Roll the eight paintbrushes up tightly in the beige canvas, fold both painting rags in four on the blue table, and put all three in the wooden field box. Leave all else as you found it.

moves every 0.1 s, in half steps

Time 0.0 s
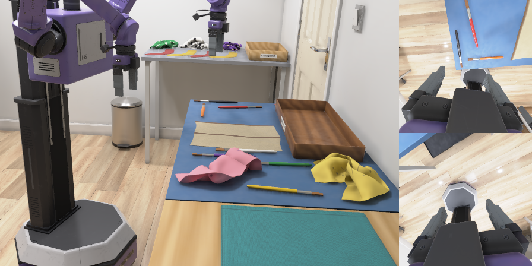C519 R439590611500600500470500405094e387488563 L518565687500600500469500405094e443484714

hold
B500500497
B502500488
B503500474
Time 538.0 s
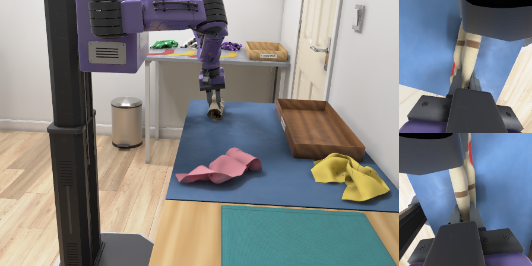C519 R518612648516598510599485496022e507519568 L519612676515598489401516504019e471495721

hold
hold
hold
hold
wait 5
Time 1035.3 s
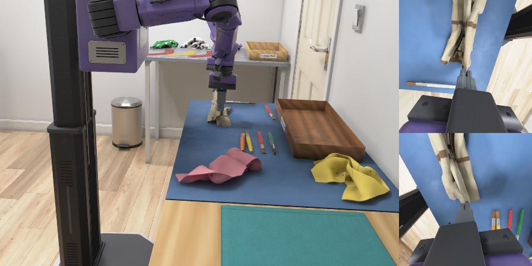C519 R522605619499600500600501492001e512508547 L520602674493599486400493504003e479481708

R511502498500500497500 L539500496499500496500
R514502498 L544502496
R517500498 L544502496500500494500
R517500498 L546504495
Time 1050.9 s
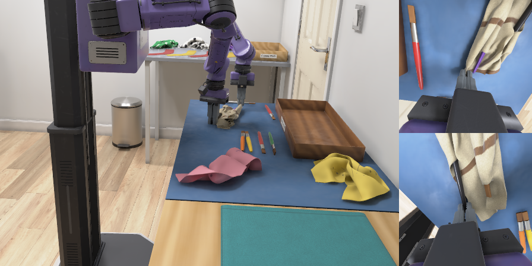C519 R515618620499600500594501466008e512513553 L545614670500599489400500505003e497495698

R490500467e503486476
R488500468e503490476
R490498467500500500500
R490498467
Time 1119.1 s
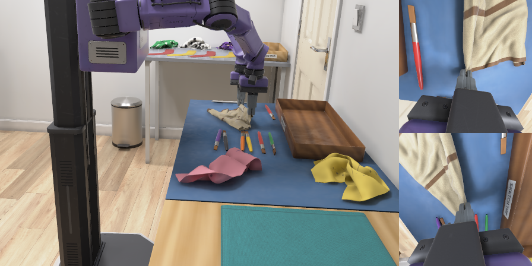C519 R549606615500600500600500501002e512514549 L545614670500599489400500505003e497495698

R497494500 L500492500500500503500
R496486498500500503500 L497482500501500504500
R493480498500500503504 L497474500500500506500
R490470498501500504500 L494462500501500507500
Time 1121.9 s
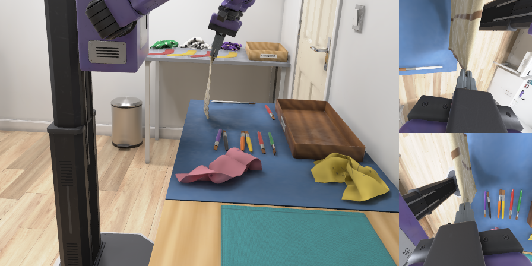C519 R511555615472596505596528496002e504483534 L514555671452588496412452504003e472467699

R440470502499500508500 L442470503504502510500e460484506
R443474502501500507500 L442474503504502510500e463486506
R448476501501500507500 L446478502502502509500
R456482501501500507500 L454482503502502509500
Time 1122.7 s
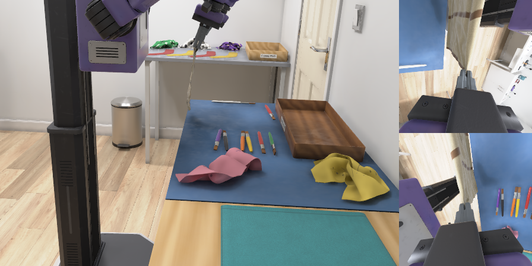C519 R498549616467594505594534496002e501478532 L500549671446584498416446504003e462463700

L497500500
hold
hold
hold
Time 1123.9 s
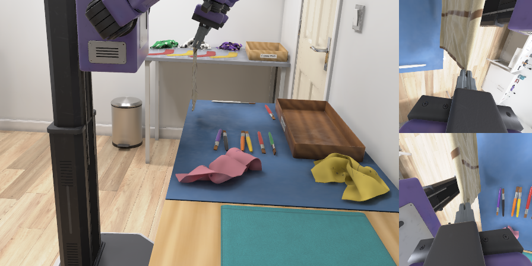C519 R497549615466594505594534496002e501478532 L500549671446584499416446504003e462463700

hold
hold
hold
hold
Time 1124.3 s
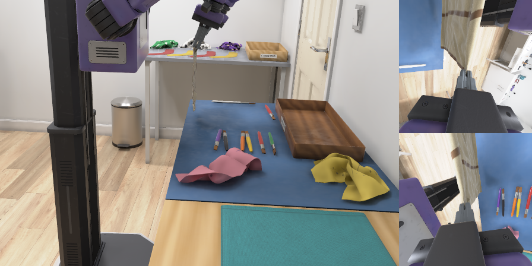C519 R497549615466594505594534496002e501478532 L500549671446584499416446504003e462463700

hold
hold
hold
hold
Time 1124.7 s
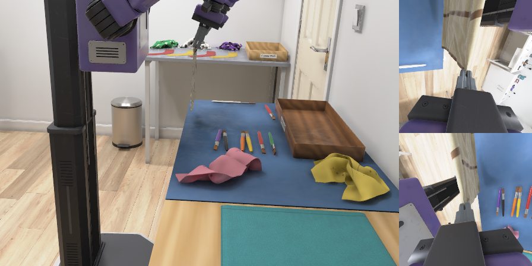C519 R497549615466594505594534496002e501478532 L500549671446584499416446504003e462463700

hold
hold
hold
hold
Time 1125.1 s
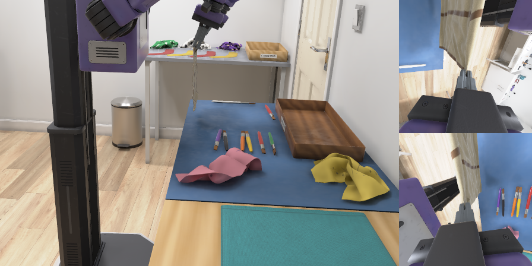C519 R497549615466594505594534496002e501478532 L500549671446584499416446504003e462463700

hold
hold
hold
hold
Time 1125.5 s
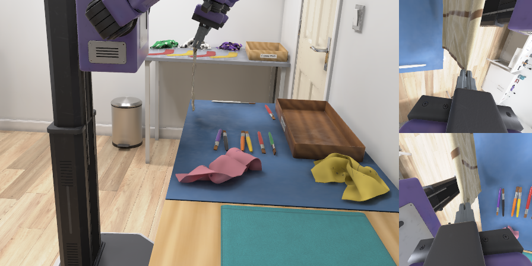C519 R497549615466594505594534496002e501478532 L500549671446584499416446504003e462463700

hold
hold
hold
hold
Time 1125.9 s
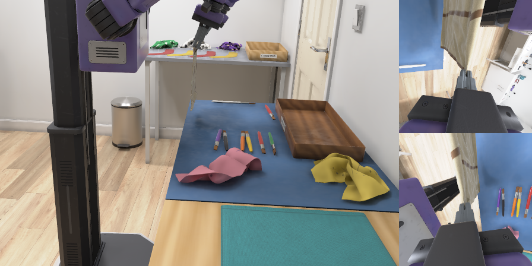C519 R497549615466594505594534496002e501478532 L500549671446584499416446504003e462463700

hold
hold
hold
hold
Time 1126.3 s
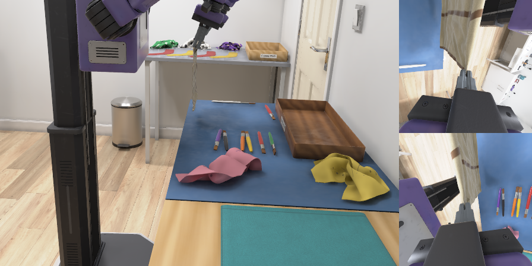C519 R497549615466594505594534496002e501478532 L500549671446584499416446504003e462463700

hold
hold
hold
hold
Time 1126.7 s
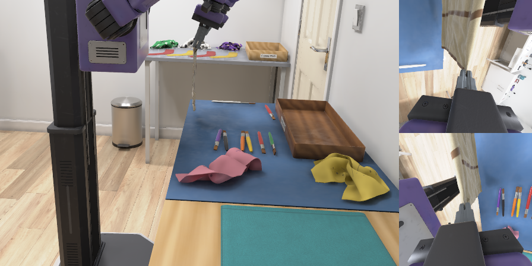C519 R497549615466594505594534496002e501478532 L500549671446584499416446504003e462463700

hold
hold
hold
hold
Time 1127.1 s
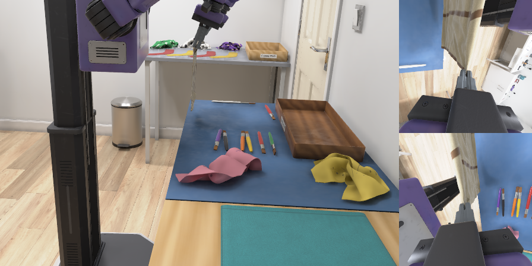C519 R497549615466594505594534496002e501478532 L500549671446584499416446504003e462463700

hold
hold
hold
hold
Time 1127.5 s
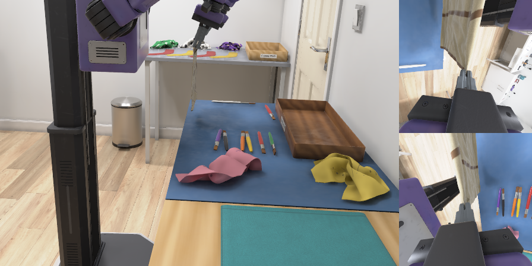C519 R497549615466594505594534496002e501478532 L500549671446584499416446504003e462463700

hold
hold
hold
hold
hold
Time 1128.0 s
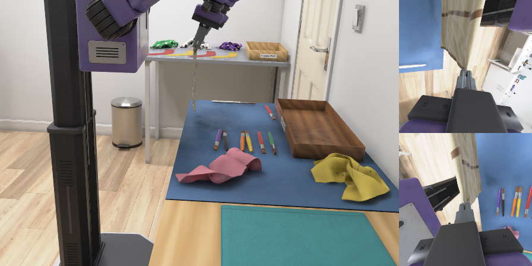C519 R497549615466594505594534496002e501478532 L500549671446584499416446504003e462463700

R497502500 L497502500
R494504500 L494504500
R490508501 L490508501
R487514501 L487514501
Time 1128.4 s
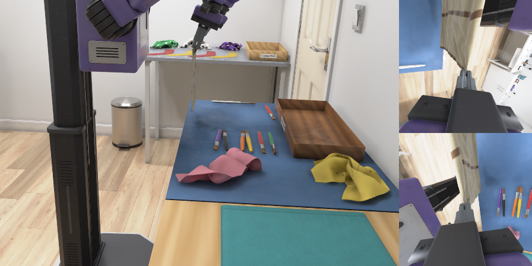C519 R497550615466594505594534496002e501478532 L499550671446584499416446504003e461463700

R486520499 L486520502
R487524498 L487524501
R496528498 L496528501499500498500
R506532498500500497500 L506532500499500496500
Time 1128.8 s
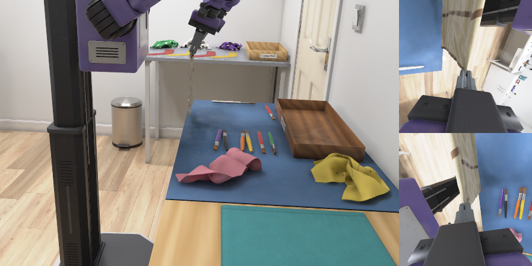C519 R495553615466594505594534496002e502479532 L497554671446584499416446504003e462464702

R520536499500500494500 L520534499499500493500
R533538498499500493500e514520504 L533536498501500492500
R546536497499500493500 L546536497501500492500
R554536495500500494500 L554538498499500490500
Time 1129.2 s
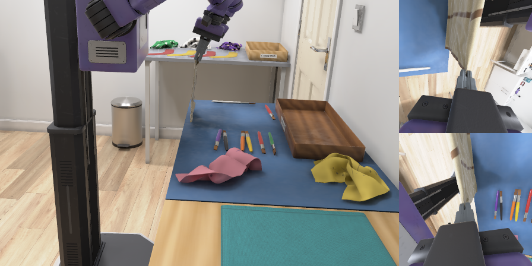C519 R500560615470595505595531496002e504482533 L503560671449586499414450504003e466466702

R557538495500500494500 L556538497499500490500
R554538495499500493500 L554538498501500489500e538526501
R550538496499500493500 L550538499501500489500e535524501
R546538497501500492500 L547538499499500487500
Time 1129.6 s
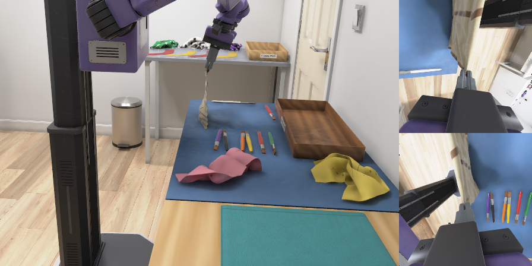C519 R509566615472596505596528496002e506486535 L511566671454589499411454504003e474470702

R543538497501500492500 L544538499498500489500
R543540497501500492500 L544538499498500489500
R544538496499500493500 L544540499499500490500
R544540496499500493500 L544540499501500489500
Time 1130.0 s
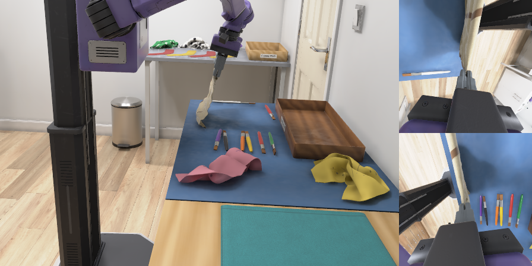C519 R517573614477597505597523496002e507490536 L519574671460591498409460505003e479474701

R544540496498500491500 L544540499501500489500
R543540497499500490500e509526508 L546538497499500487500
R541540496499500490500 L544538499499500487500
R543538497501500492500 L544538499501500489500
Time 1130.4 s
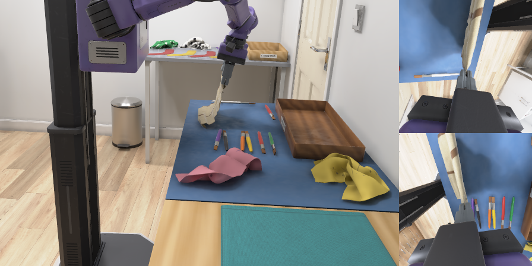C519 R523579614481598504598519496002e509494538 L526580670465594498406465505003e484478700

R543540497499500493500 L543540497499500490500
R544538496499500493500 L543540497499500490500
R543540497499500493500 L544540499499500487500
R543540497501500492500 L544540499499500487500
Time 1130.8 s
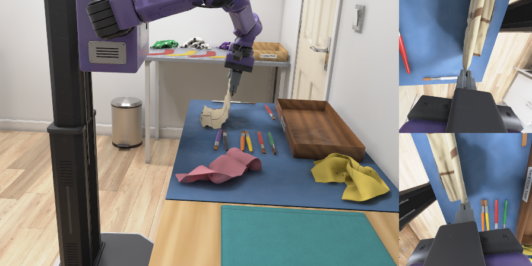C519 R532587614485599504599515496002e511498540 L534587670471596498404471505003e489482698

R541540496501500492500 L544540499499500487500
R541540496499500490500 L543540497499500487500
R541540496499500490500 L541540499499500487500
R543540497499500490500e506532510 L541540499499500487500
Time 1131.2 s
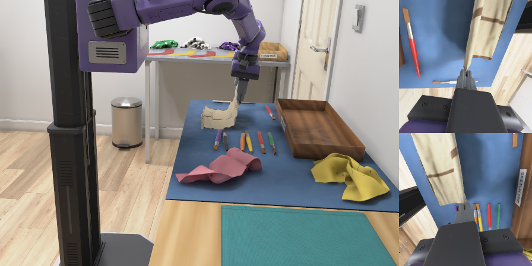C519 R539594613490599504599510496002e512503542 L541594670477597497403477505003e494487697

R543540497501500492500 L543540500499500487500
R541542496501502492500 L543540497499500487500
R541542496499500493500 L543540497499500487500
R541542496498500491500 L543542497499500487500
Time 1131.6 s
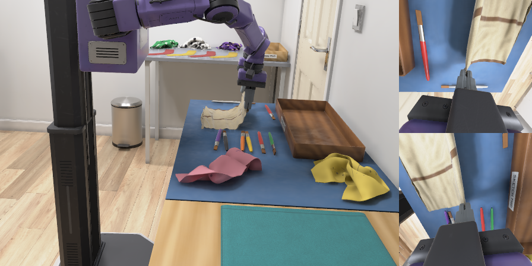C519 R545600613494600504600506496002e513508544 L547600669483598497402483505003e498492695

R541542499499500490500 L541542499499500487500
R541542499499500490500 L543540500499500487500
R543540497501500492500 L541540499501498486500
R541540496501500492500 L543538497501498486500
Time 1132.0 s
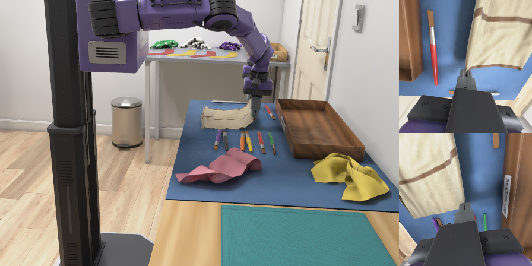C519 R552607613498600503600502496002e513514548 L554607669489599496401489505003e501497693

R540536497501500492500 L541536499499500487500
R537534497499500493500 L538534498501500489500
R533528498499502493500 L534530500499500490500
R527524498499502493500 L528524499501500492500
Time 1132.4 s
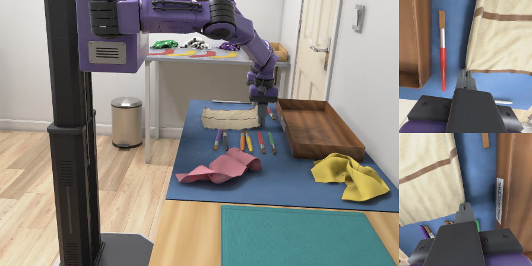C519 R559614613503600503600497495002e512520551 L561614669496600496400496505003e504502690

R521520497 L524518500499500493500
R519516497 L518514500500500494500
R513512499500500497500 L513510499500500494500
R508508501 L508508501
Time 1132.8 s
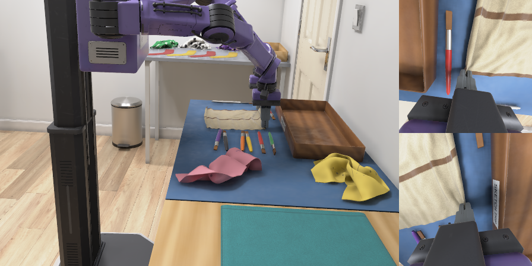C519 R562617612505600503600495495002e512523553 L564617668499600496400499505003e505505689

hold
R502500499
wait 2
R499498498 L498498501
R497494500 L497492500e497498508
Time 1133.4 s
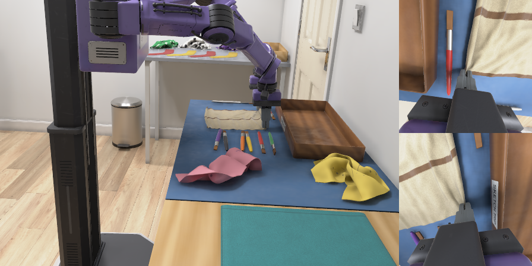C519 R562617612505600504600495495002e512523553 L565617669500600496400500505003e505506689

R492486499498500501500e501492489 L493486501500500503500
R489480499500500503500 L490478501501500504500
R484472500500500506500 L486468502501500507500
R479466500500500506500 L482460500501500507500
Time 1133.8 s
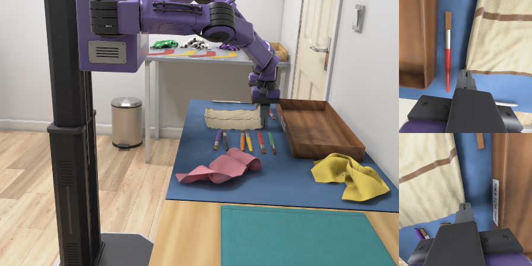C519 R561614612504600503600496495002e512522551 L563614669498600496400498505003e504504691

R473456500501500507500 L476452503501500510500
R467450502501500507500 L470446502499500511500
R463446503499500508500 L466438503501500513500
R460444503499500511500 L464434502502500514500
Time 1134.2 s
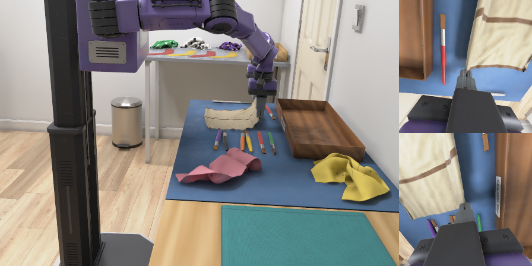C519 R556606613500600504600500495002e513515548 L559605669492600496400492505003e501498693

R459442501499500511500 L463434503502500514500
R457442500499500511500 L460436503502500514500
R456442501501500510500e497462479 L457436503500500516500
R454442503501500510500e496466477 L457436503500500516500
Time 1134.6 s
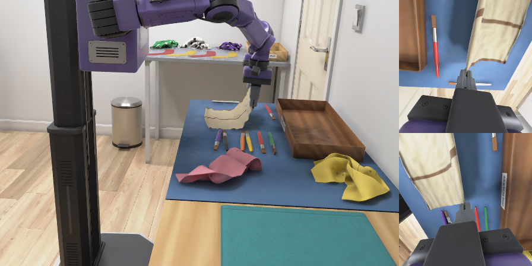C519 R549596613494600504600506495002e512507545 L552594669484599497401484505003e497490694

R454442503501500510500 L456438504500500516500
R453444501499500511500 L454440503500500516500
R453444501499500511500 L454440503502500517500
R453444501499500511500 L453438504502500517500
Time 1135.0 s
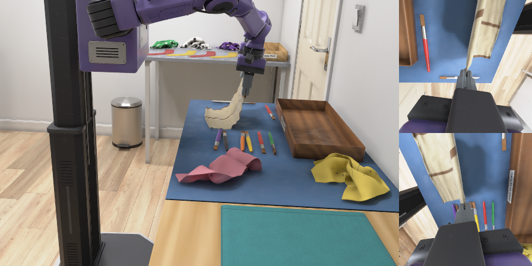C519 R542588613490599504599511495002e511501541 L546585669477597497403477504003e493484696

R452442502499498511500 L452438502502500517500
R452442502501500513500 L450436504502500517500e469470511
R450440501501500513500 L447438503502500517500
R449440502502500511500e490470482 L447438503501500520500
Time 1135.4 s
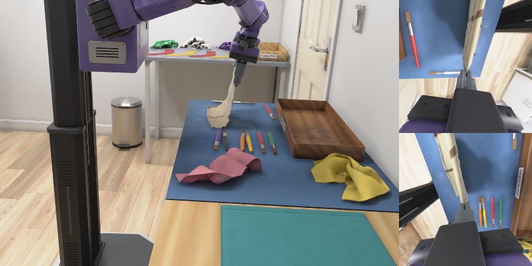C519 R534578614483598504598517495002e510495539 L538575670469595498405469504003e487479698

R449442502499500511500e488472484 L447440503501500520500
R446444502499500511500 L444442503501500520500
R446446502499500511500 L443444502502500517500
R443450502499498511500 L442448503502500517500
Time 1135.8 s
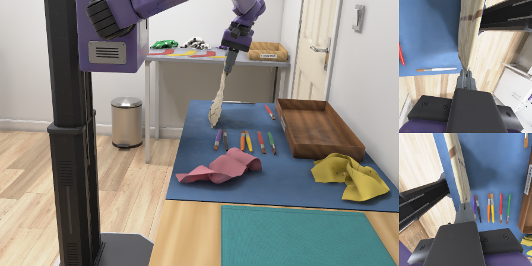C519 R524567614477597505597524495002e507490536 L528564670458591498409458504003e482474698

R443454502501500510500 L440452504502500517500
R442460503499500511500 L437458504500502518500
R440468502499500511500 L436464503501502520500
R436472503499498511500e493488492 L433470502503502519500
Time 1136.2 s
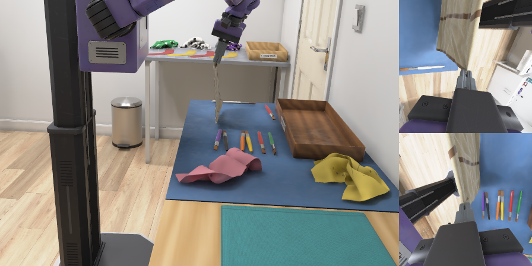C519 R514560614471596505596529495002e505485535 L517557671450586498414450504003e476470699

R432476504499498511500 L429474504503502516500
R426480503498498513500 L423476503503502516500
R422482505498500513500 L420478503505502514500e458484513
R422484505498500513500 L419480504505502514500e457484511
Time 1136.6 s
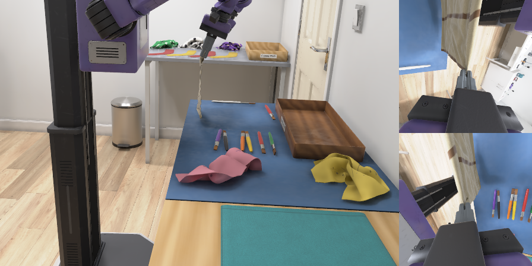C519 R502556615465594504594535496002e504483534 L505553671443582500418443504003e469466700

R426486503498498513500 L425484505505502514500
R433492502498498513500 L430490505502502514500
R443504502498498510500 L442504503
R454518503 L452518502501500504500
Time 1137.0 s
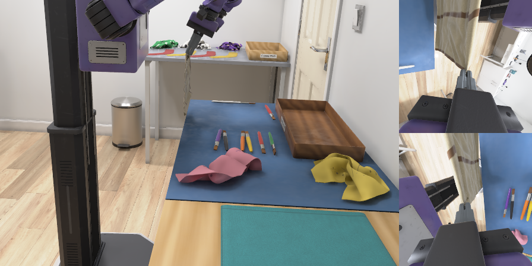C519 R490555615459591502591541496002e503481534 L493551672437578502422437504003e463464702

R464534502 L463532500502500499500
R472542501e511518506 L472540501
R479544500 L479542500500500497500
R484538500 L484538500500500497500
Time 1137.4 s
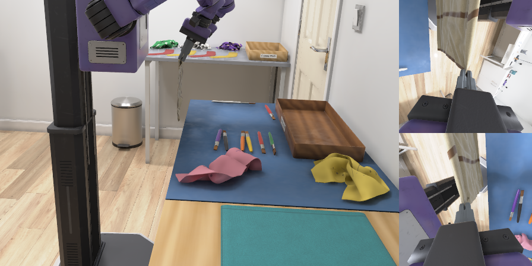C519 R485561616458591502591542496002e504483536 L487557672437578503422437504003e462466704

R490528501 L492528499
R494518500 L494518500
R497510500 L497510500
hold
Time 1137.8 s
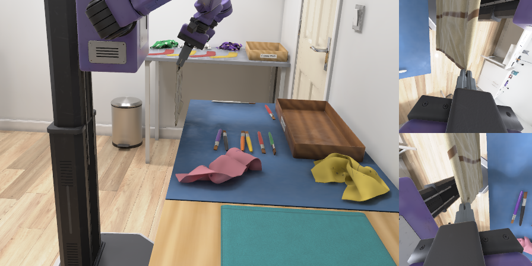C519 R484565616458591502591542496002e505485536 L486561672438579503421438504003e463468706

hold
hold
hold
hold
